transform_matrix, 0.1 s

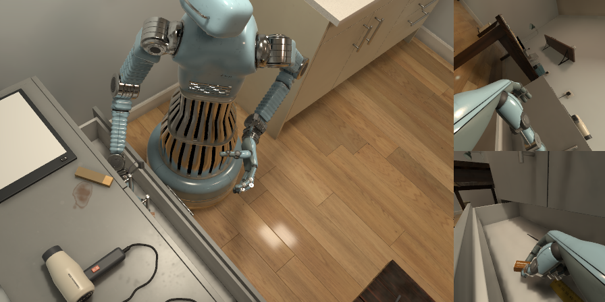R 435 -176 64, -9 67 -74, 99 0 -12, 0, tips 17 72 127, 16 104 127, 7 69 67, -10 65 58, -22 62 51. L 379 106 398, 45 -89 12, -89 -44 9, 108, tips 16 -23 126, 25 -155 127, 7 -155 127, -11 -156 122, -28 -156 103. Camera 1135 -75 1709, -53 10 -84, -5 99 16
right matrix: 0.082 0.992 -0.091 0.435 0.747 0.000 0.665 -0.176 0.660 -0.122 -0.741 0.064; gripper: 0.000; thumb: 0.017 0.072 0.127; index: 0.016 0.104 0.127; middle: 0.007 0.069 0.067; ring: -0.010 0.065 0.058; little: -0.022 0.062 0.051
left matrix: 0.030 -0.893 0.449 0.379 0.152 -0.440 -0.885 0.106 0.988 0.095 0.122 0.398; gripper: 0.108; thumb: 0.016 -0.023 0.126; index: 0.025 -0.155 0.127; middle: 0.007 -0.155 0.127; ring: -0.011 -0.156 0.122; little: -0.028 -0.156 0.103

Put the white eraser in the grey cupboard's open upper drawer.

right matrix: 0.095 0.992 -0.080 0.448 0.753 -0.019 0.658 -0.182 0.651 -0.123 -0.749 0.041; gripper: 0.001; thumb: 0.018 0.079 0.125; index: 0.018 0.096 0.126; middle: 0.007 0.068 0.066; little: -0.021 0.062 0.051
left matrix: 0.029 -0.893 0.448 0.379 0.152 -0.439 -0.885 0.106 0.988 0.094 0.123 0.398
